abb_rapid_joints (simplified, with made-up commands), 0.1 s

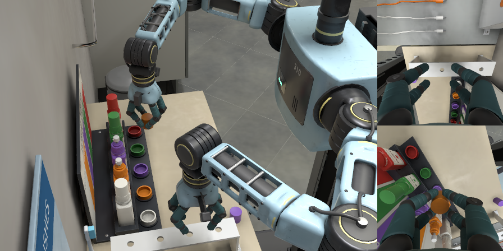R joints 100 38 -101 102 97 -84 -89, 465 -126 984, -1 -1 -100, -88 48 1, 6, tips 19 -10 130, 19 12 130, -19 10 130, -19 -10 130. L joints 94 68 -91 125 -88 91 57, 394 243 1000, 1 0 -100, 100 0 1, 40, tips 19 28 131, 19 -28 131, -19 -28 131, -19 28 131. Torso joints 717. Base. Camera 510 823 1789, -13 -74 -66, -99 17 0
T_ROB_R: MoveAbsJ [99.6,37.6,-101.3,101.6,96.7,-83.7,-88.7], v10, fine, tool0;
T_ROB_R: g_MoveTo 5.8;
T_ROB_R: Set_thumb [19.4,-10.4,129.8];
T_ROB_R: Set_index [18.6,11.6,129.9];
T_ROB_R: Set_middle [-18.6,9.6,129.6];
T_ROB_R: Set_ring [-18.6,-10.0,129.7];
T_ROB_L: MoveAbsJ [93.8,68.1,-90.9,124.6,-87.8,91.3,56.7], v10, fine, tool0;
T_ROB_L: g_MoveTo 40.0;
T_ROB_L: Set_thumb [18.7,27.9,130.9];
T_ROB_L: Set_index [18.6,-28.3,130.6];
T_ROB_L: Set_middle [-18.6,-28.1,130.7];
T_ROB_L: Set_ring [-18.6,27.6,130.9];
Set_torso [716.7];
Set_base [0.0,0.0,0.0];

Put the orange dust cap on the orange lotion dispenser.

T_ROB_R: MoveAbsJ [98.6,23.2,-98.4,84.5,98.3,-85.7,-91.1], v800, fine, tool0;
T_ROB_R: g_MoveTo 0.0;
T_ROB_R: Set_thumb [18.7,-4.3,126.9];
T_ROB_R: Set_index [18.6,0.8,124.9];
T_ROB_R: Set_middle [-18.6,0.8,125.8];
T_ROB_R: Set_ring [-18.6,-0.5,125.4];
T_ROB_L: MoveAbsJ [93.8,68.2,-90.9,124.6,-87.7,91.2,56.6], v10, fine, tool0;
T_ROB_L: g_MoveTo 39.8;
T_ROB_L: Set_thumb [18.0,28.2,130.8];
T_ROB_L: Set_index [18.6,-28.5,130.6];
T_ROB_L: Set_middle [-18.6,-28.2,130.6];
T_ROB_L: Set_ring [-18.6,27.8,130.8];
Set_base [0.0,-0.1,0.0];
